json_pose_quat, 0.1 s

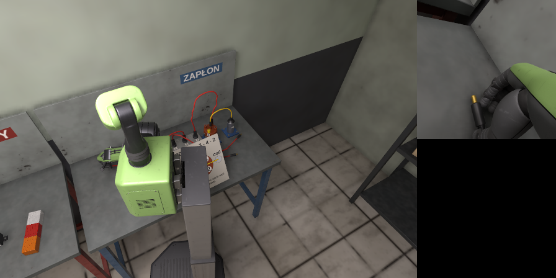R 438 -524 17, -5 -14 -99, 79 -61 5, 34, tips 15 22 125, 24 71 126, 6 71 125, -10 40 66. Base. Camera -121 502 1348, -5 -66 -75, -100 8 -1
{"arm": {"position": [0.438, -0.524, 0.017], "rotation": [0.053, 0.894, 0.441, -0.055], "gripper": 0.034, "thumb": [0.015, 0.022, 0.125], "index": [0.024, 0.071, 0.126], "middle": [0.006, 0.071, 0.125], "ring": [-0.010, 0.040, 0.066]}, "base": [0.000, 0.000, 0.000]}

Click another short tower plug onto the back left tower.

{"arm": {"position": [0.438, -0.525, 0.017], "rotation": [0.062, 0.884, 0.460, -0.063], "gripper": 0.033, "thumb": [0.015, 0.023, 0.124], "middle": [0.007, 0.071, 0.126]}}
